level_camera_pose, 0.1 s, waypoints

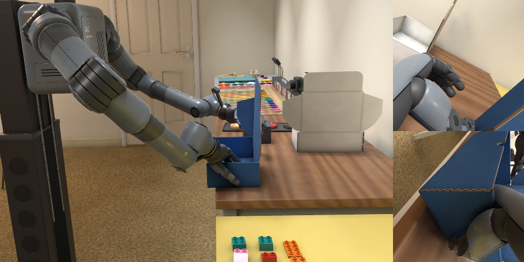R 103 446 1131, 62 78 -8, 11 2 99, 5, tips 16 35 123, 24 56 122, 6 56 123, -13 55 120. L 190 343 1387, 23 35 -91, -97 0 -24, 46, tips 17 -15 123, 26 -77 125, 6 -77 125, -15 -77 121. Base. Camera 1247, -1 25 97, 100 4 0
R526611533562578492511502599005t500500500i500500500m500500500r500500500 L547586597523535409403500476046t500500500i500500500m500500500r500500500 B500500500

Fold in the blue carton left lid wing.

R526615532561579491511503599000t503517495i500497499m500497499r500499500 L548586596522535409403500476056t501510500i500498500m500498500r500497500
